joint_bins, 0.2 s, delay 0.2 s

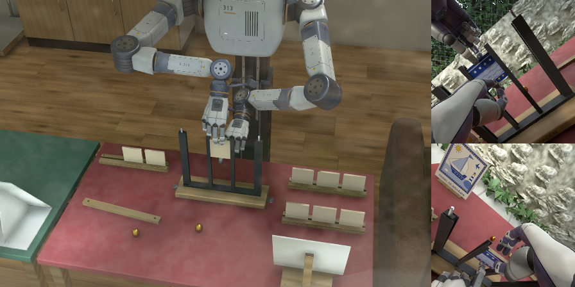R joints 81 22 -94 114 42 -89 91, 500 -2 256, 2 -4 -100, 100 4 2, 17, tips 15 31 125, 24 62 125, 6 62 125, -10 41 64, -21 39 57. L joints 67 17 -125 116 -12 -98 120, 448 13 128, 50 -3 -87, -86 6 -50, 0, tips 33 -78 95, 28 -105 122, 5 -40 64, -10 -37 59, -22 -37 54. Torso joints 823. Base. Camera 1880 337 1419, -74 -19 -64, -22 97 -4

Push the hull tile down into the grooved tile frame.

136 147 133 140 139 130 122 42 128 128 128 128 128 128 128 128 128 128 128 128 128 128 128 112 127 130 109 115 137 129 0 128 128 128 129 125 127 128 128 128 128 128 128 128 128 128 128 128 128 128
